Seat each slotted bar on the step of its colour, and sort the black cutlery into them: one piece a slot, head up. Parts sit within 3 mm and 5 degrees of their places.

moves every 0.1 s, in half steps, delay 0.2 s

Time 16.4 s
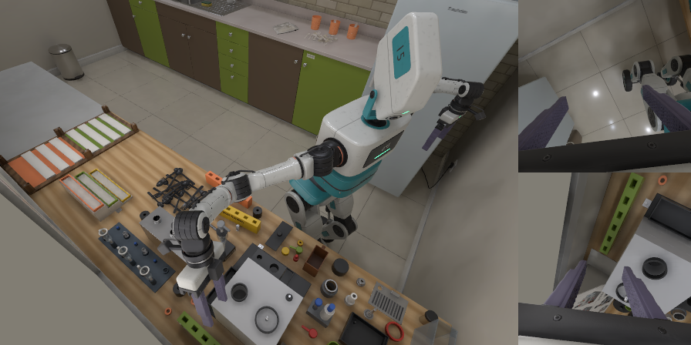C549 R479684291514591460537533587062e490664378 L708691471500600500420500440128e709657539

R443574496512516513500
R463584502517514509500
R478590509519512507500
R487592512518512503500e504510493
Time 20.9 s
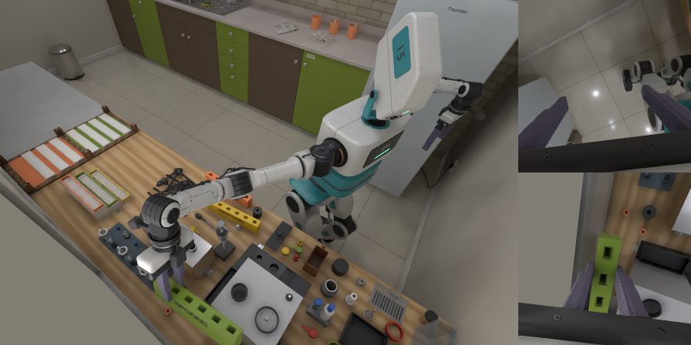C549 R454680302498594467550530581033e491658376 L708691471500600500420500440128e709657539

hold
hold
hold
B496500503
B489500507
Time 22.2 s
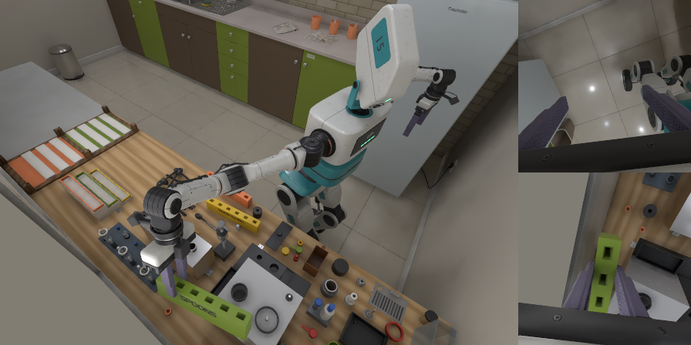C549 R457678304501594466541531586033e486657381 L692691499500600500427500432128e685657567

B435497545
B433497547
B431497548
B430497548
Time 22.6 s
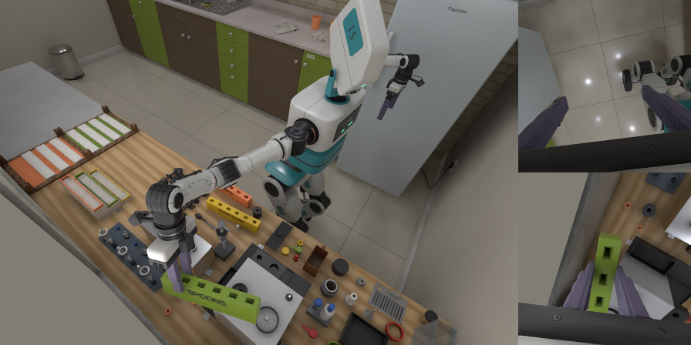C549 R460677307506594466529531591033e479657387 L667691532500600500437500423128e652657597

B430497548
R500500500 B432497547
L500500500 B434497546
B437497544
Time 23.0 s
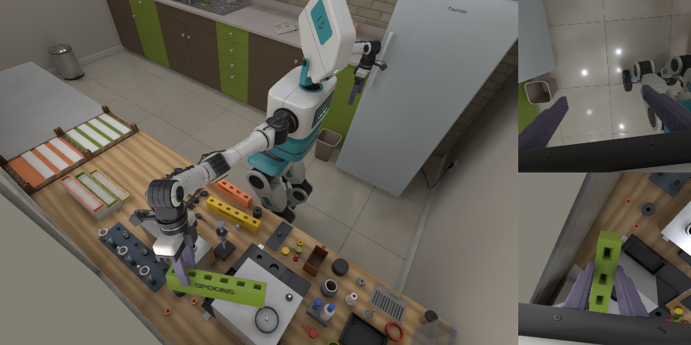C549 R463678311511594467515531594033e470657392 L634691564500600500449500414128e609657626

B440498541
B445498538
B450498535
B457499531
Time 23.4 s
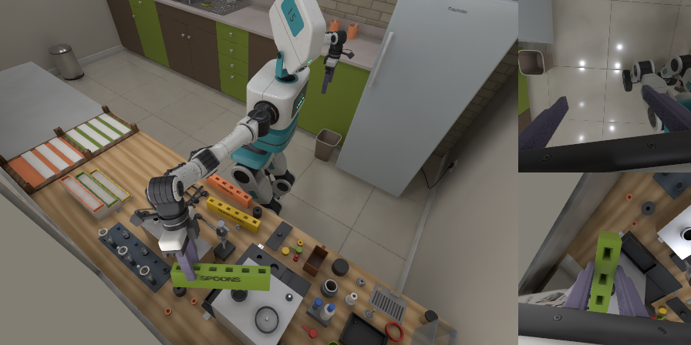C549 R465678314515594469502531595033e461657396 L600691588500600500461500408128e567657647

B463499526
B470499520
R500500500 L502500499 B477500515
R498500499 B485500510
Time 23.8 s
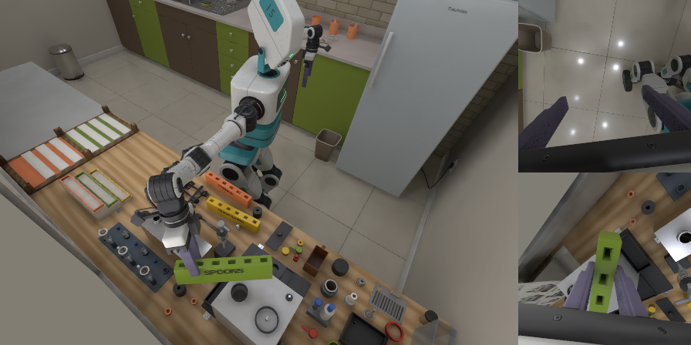C549 R467678317518594471493531595033e455657398 L575691603500600500470500405128e536657658

B493500505
B499500499
B501500491
L502500499 B500500483
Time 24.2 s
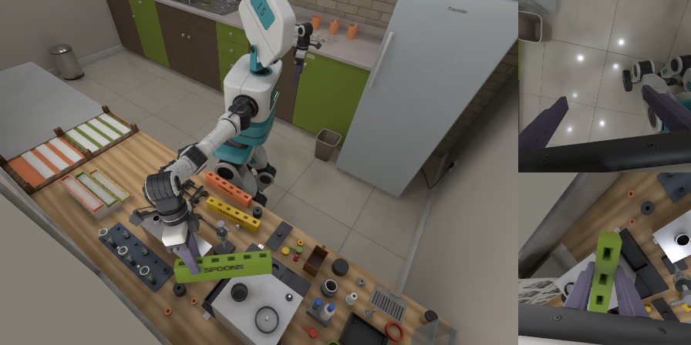C549 R466678318519594471490531595033e452657399 L565691607500600500473500404128e525657661

B499500475
R496498501 B499500467
B500500460
R498500501 B500500453
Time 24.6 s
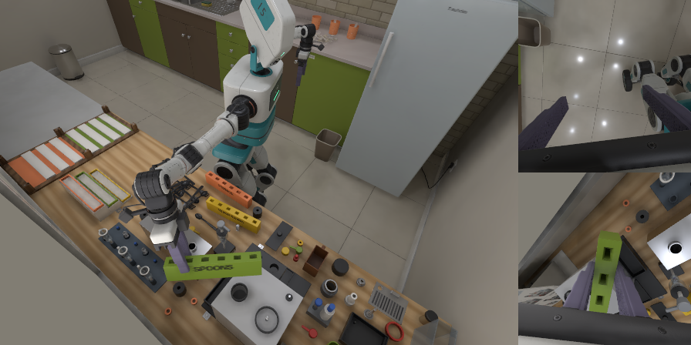C549 R457678319517594470494531595033e446657401 L570691604500600500469500405128e532657659

L501500498 B500500446
L499500498 B500500440
R499498502 B500500435
B500500431
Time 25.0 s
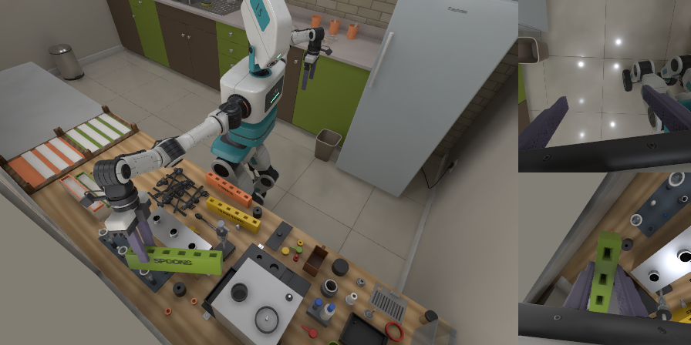C549 R427678327513594468508531595033e428657409 L579691592500600500456500410128e550657652

L500500500 B500500427
R500500500 B500500424
B500500421
B500500419
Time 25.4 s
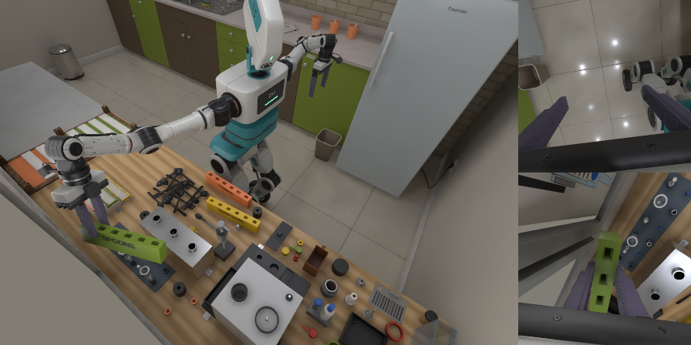C549 R385678345506594466528531591033e404657425 L591691572500600500438500422128e575657637

B500500419
B500500419
R500498500 B500500420
B500500421
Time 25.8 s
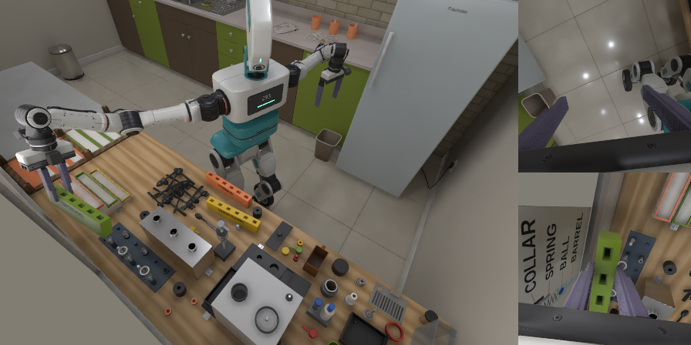C549 R343678377498594466549531581033e381657450 L598691546500600500420500439128e599657614

B500500424
B500500427
B500500431
B500500436
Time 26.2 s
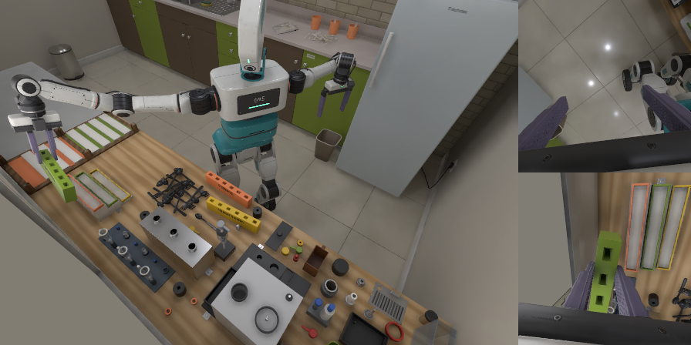C549 R311678418490594467568531567033e366657479 L599691520500600500408500461128e617657585

B500500442
B500500448
R501500498 B500500454
B500500460
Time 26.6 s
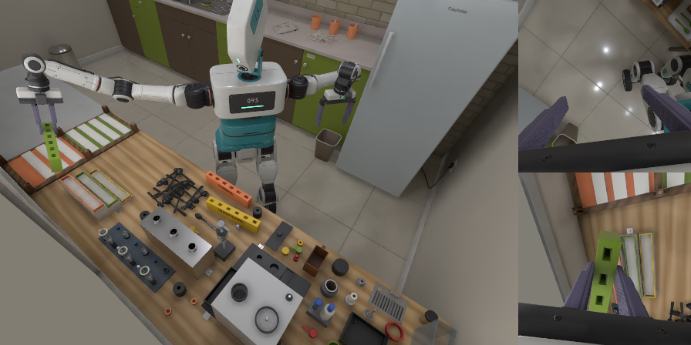C549 R292678456483594470579531552033e358657506 L595691499500600500402500480128e625657559

R501498498 B500500468
B500500476
L502500501 B500500484
R501500498 B500500492
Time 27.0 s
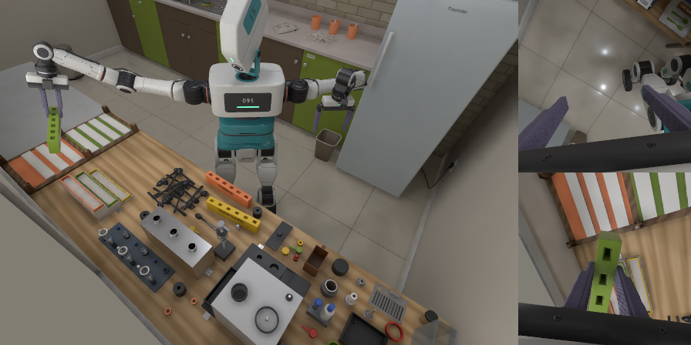C549 R285678481480594472585531542033e356657522 L591691486500600500400500492128e628657542

L501500502
hold
hold
hold
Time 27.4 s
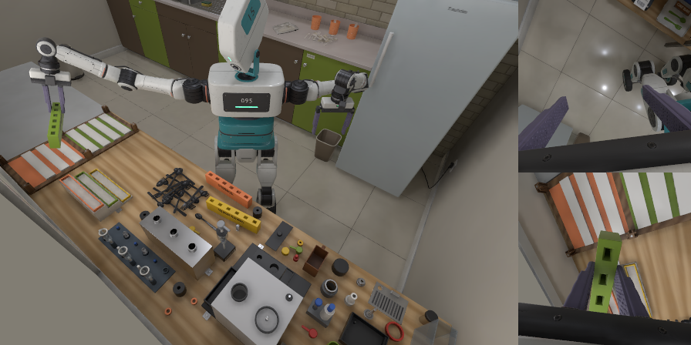C549 R284678487479594473587531539033e356657527 L589691484500600500400500495128e628657539

R505508490499496498500
R512522476501492496500
R522542456504486493500
R531558437507478490500
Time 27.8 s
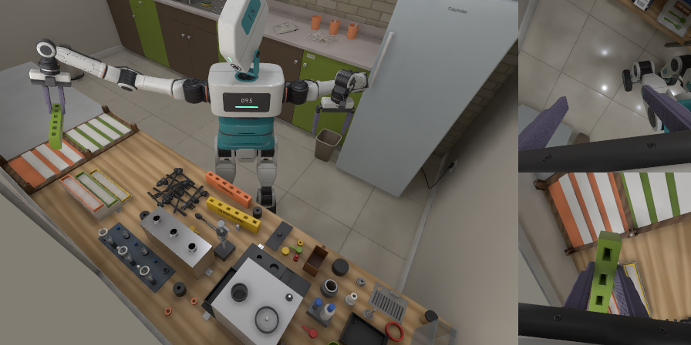C549 R285679485480594473586530541033e356658526 L589691484500600500400500495128e628657539

R538568424509474487500
R541576419508472485500
R542578417511472486500
R542578417511472486500
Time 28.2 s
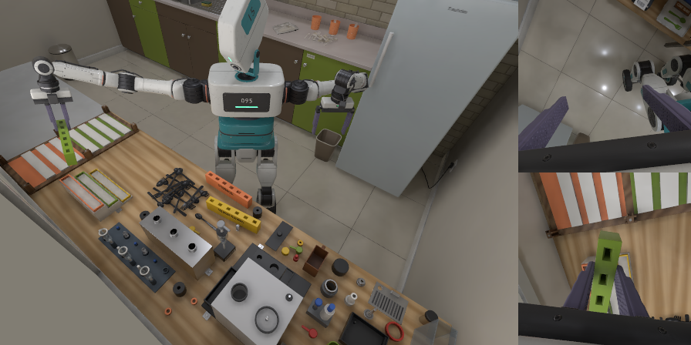C549 R292693471492597477580520557033e355659523 L589691484500600500400500495128e628657539

R542576417511472488500
R539576422511472488500
R533572434510478491500
R525564451507484494500
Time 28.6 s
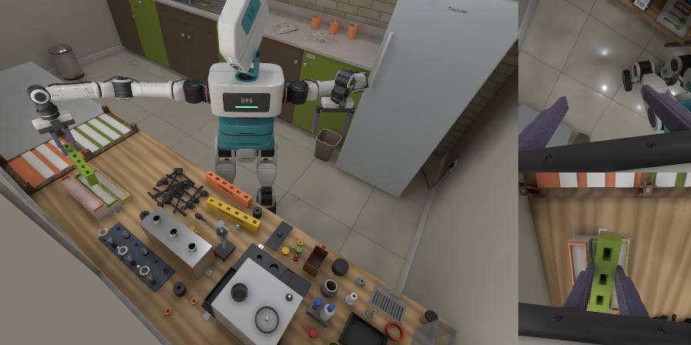C549 R301711453506599486567507574033e355659510 L589691484500600500400500495128e628657539

R515550473503490497500
R505536488
R501520496
hold
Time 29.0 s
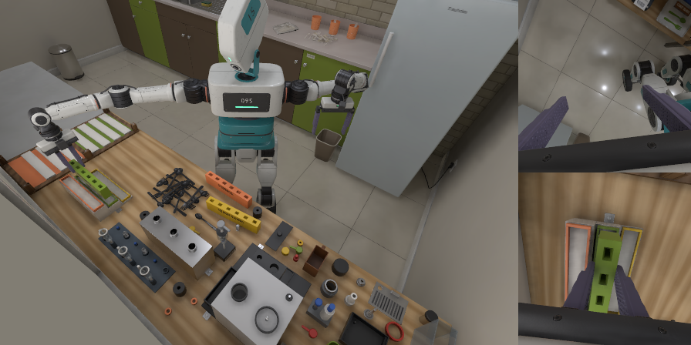C549 R306724444511599492558500581033e357661497 L589691484500600500400500495128e628657539

hold
hold
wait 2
R502502499502498499500
R504506499
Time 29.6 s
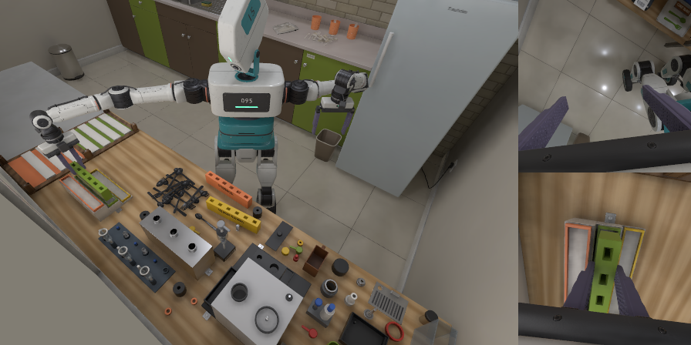C549 R306726443511599492559500581033e357662496 L589691484500600500400500495128e628657539

R503510497
R500510500
R500510500
R500510500
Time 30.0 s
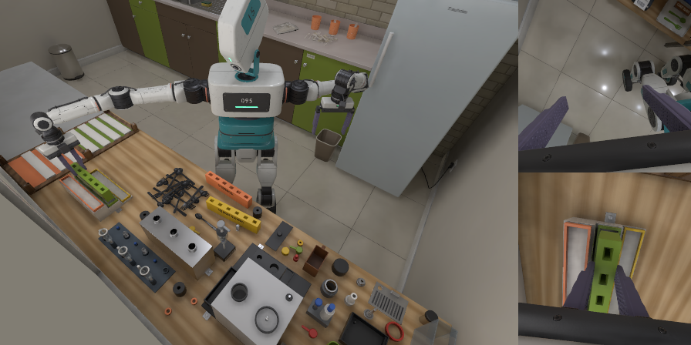C549 R306727443511599493558500582033e357662496 L589691484500600500400500495128e628657539

R502510499
R502510499
R500510500
R500510500
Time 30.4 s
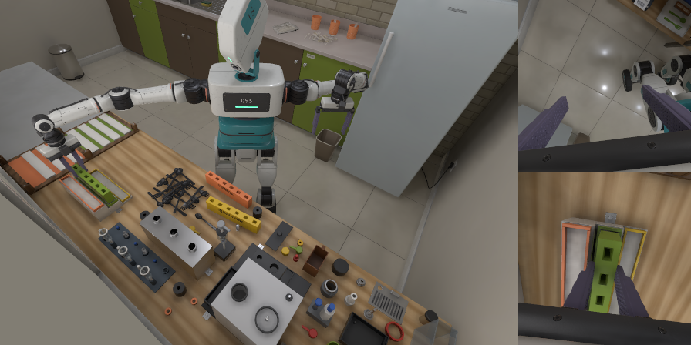C549 R306730443511599493558500582033e357663495 L589691484500600500400500495128e628657539

R500510500
R499508498
R499508498
R499506498
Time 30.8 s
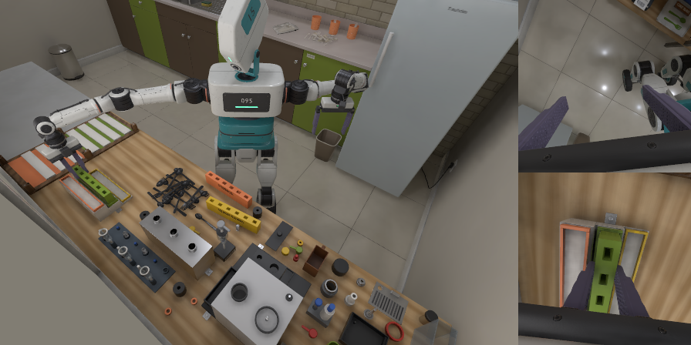C549 R306732443511599493558500581033e357663495 L589691484500600500400500495128e628657539

hold
hold
R498502501501500502510
R498502501501500502508
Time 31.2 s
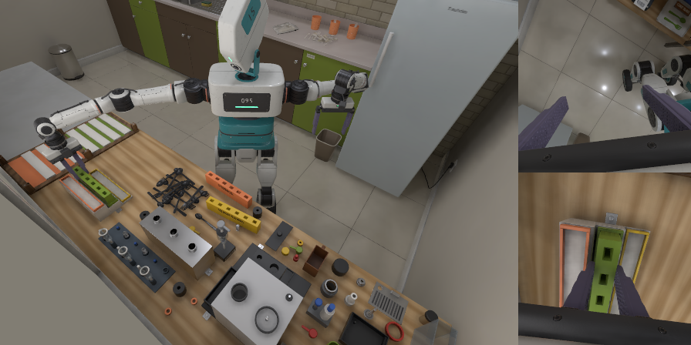C549 R306733443511599493558499581033e357664494 L590691484500600500400500495128e628657539

hold
hold
hold
R500486500
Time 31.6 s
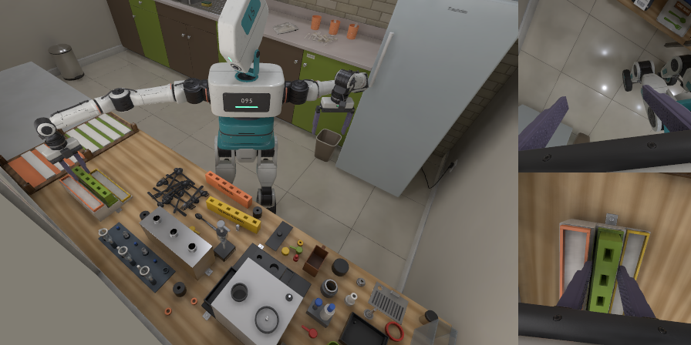C549 R306733443510599493558500581041e357664495 L589691484500600500400500495128e628657539

R500470500500500500517
R510458497500494500500
R524456495500488500500
R550466487500474500500
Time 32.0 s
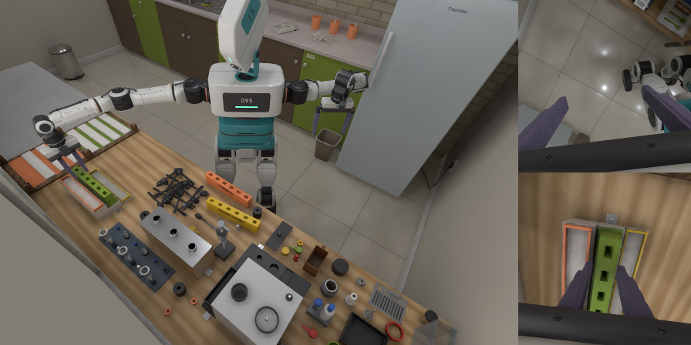C549 R306729443510599493557500582041e357663495 L589691484500600500400500495128e628657539

R582482480501456502500
R606496477501444502500
R620502475502438499500
R625504472502434499500
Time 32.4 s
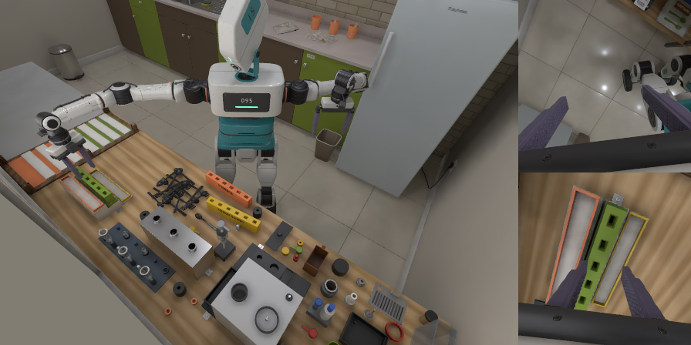C549 R320723439510599496535501594058e356661503 L589691484500600500400500495128e628657539

R625502472500432500500
R625502472500434500500
R625502472500434500500
R624504470500434500500
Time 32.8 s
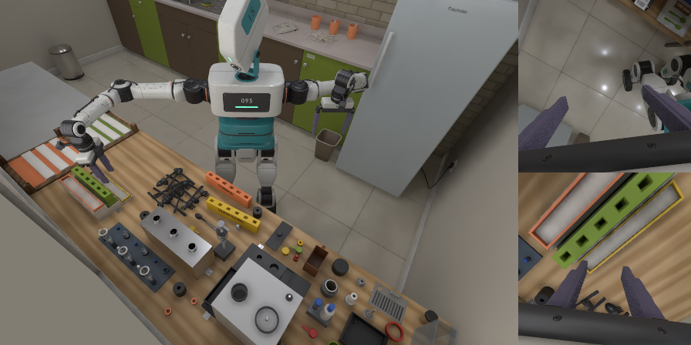C549 R347723434508600501486500599058e355660507 L589691484500600500400500495128e628657539

R624504470500434500500
R625502472500434500500e509504447 Le498500501
R625502472498434501500
R624502470498434499500
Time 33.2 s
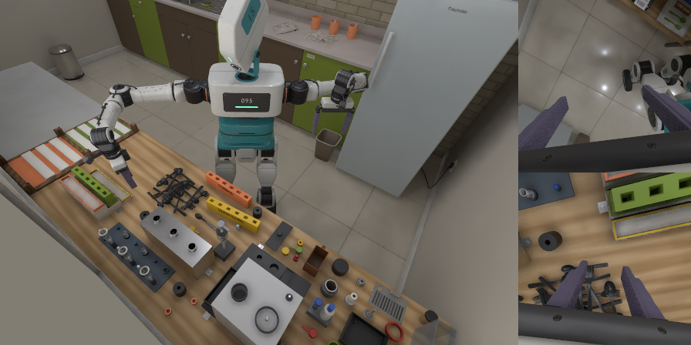C549 R374724427505600505440499580058e356662500 L589691484500600500400500495128e628657539

R623504472499434498500
R623502472498436499500e533506420
R623500470498436499500e542502415
R623500470498434499500
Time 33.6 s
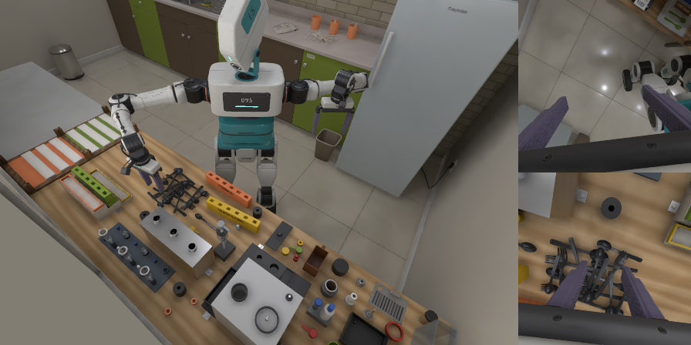C549 R402724421502600505408500540058e361664484 L589691484500600500400500495128e628657539

R623502472498434499500
R623502472496436499500
R623502472496436499500
R623502472498434499500e580498426
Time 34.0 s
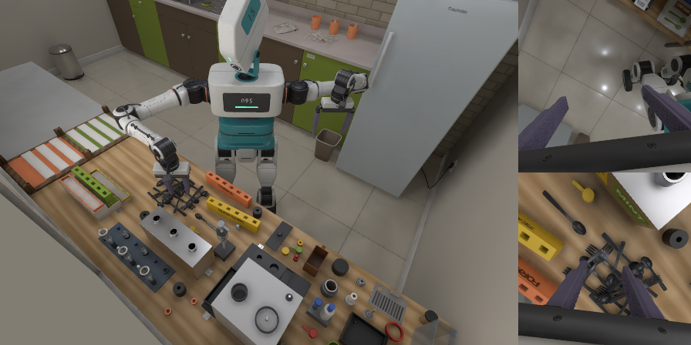C549 R429725415500600504400500490058e372665465 L589691484500600500400500495128e628658538

R625502472497434497500 Le497492505
R624500470497434497500
R623502470497434497500
R611508474497440497500
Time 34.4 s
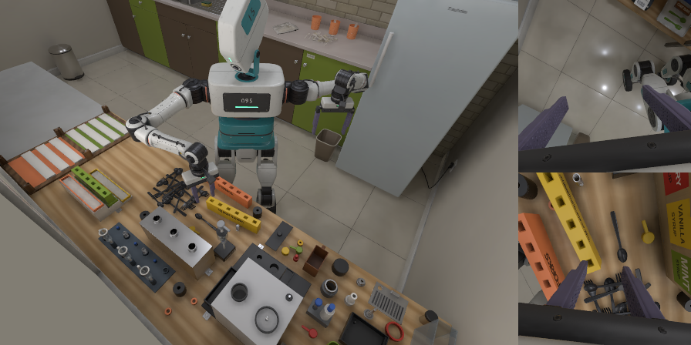C549 R457725409499600502418500443058e391665449 L589691484500600500400500495128e628657539

R596518478497450497500
R566526485497466497500
R533532490498482499500
R509524495
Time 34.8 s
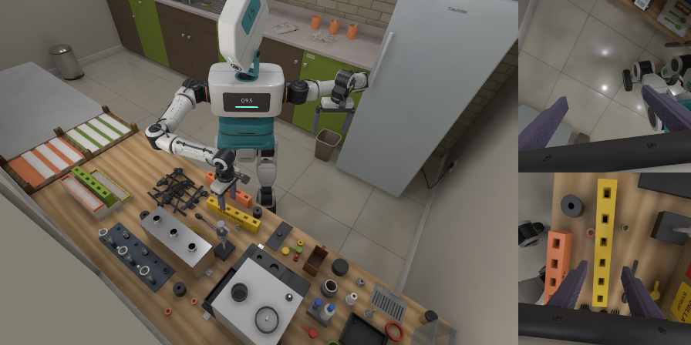C549 R480728404500600501449501414058e412666439 L589691484500600500400500495128e628657539

R502510499499500498500
hold
hold
R500512500
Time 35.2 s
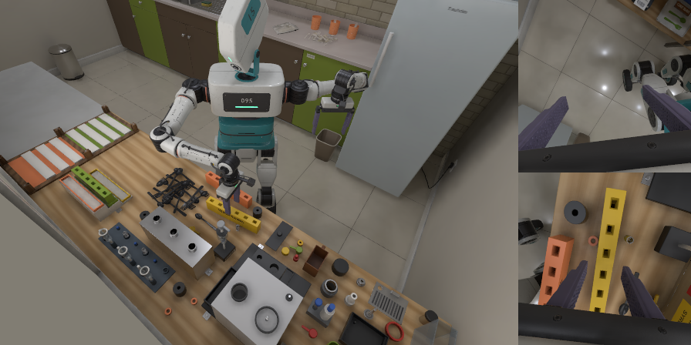C549 R482731404500600500453500412058e416669438 L589691484500600500400500495128e628657539

R500526500
R498540501
R498546501
R499540498
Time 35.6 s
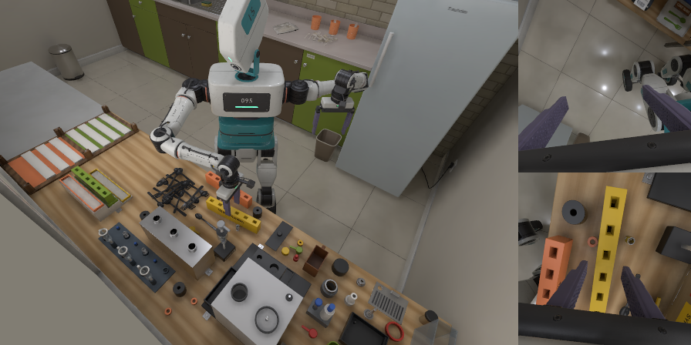C549 R482735404501600500453500412058e415670439 L589691484500600500400500495128e628657539

R500530500500500500460e502504499
R500516500500500500460e502500499
R500504500500502500460
hold
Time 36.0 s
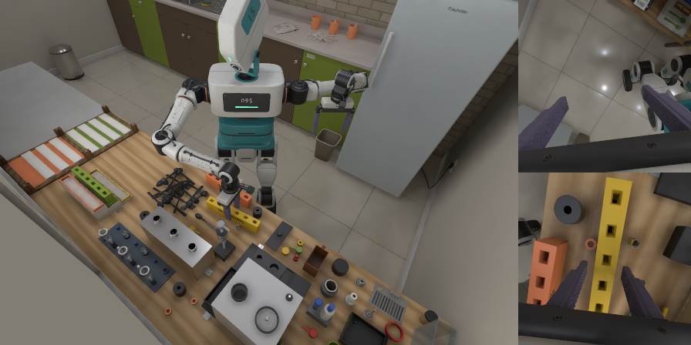C549 R482743404500600500453500412058e416674439 L589691484500600500400500495128e628657539

R500500500500500500461
hold
R500496500
R500482500
R496464501
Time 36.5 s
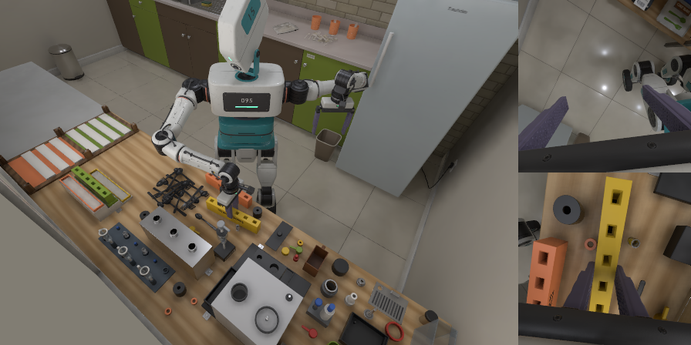C549 R482743404500600500452500412033e416674439 L589691484500600500400500495128e628656539

R479448506
R457440510
R423452521500502500500
R394470529
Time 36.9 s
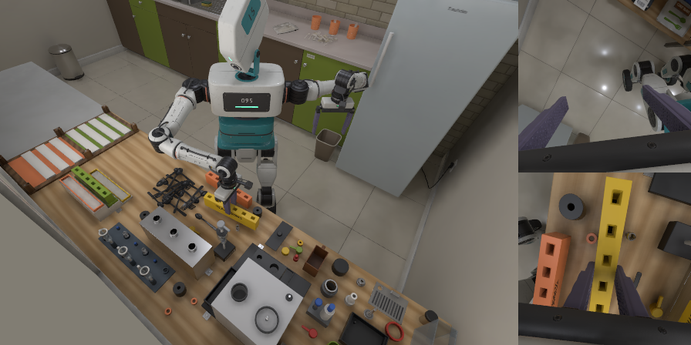C549 R479735405500600500452500412033e413671439 L590691484500600500400500495128e628656539

R379482534501504502500e392488552
R377488534502504501500e397488562
R377490534502502501500e404490570
R376490532502502501500
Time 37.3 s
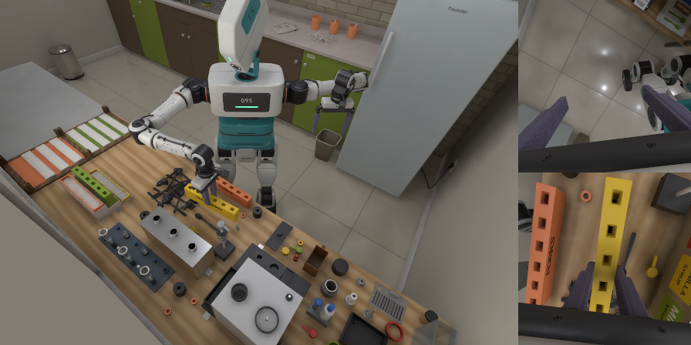C549 R456728411500600499450499413033e393668447 L589691484500600500400500495128e628656539

R376490532502504501500
R377492534
R379494534501504502500
R379496534
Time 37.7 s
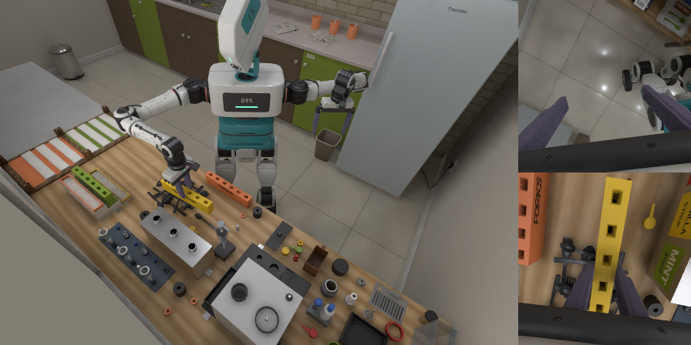C549 R428726417501600500448500414033e373666464 L589691484500600500400500495128e628657539

R378498532500504500500
R376500532
R377500534501502502500
R379500534501504502500
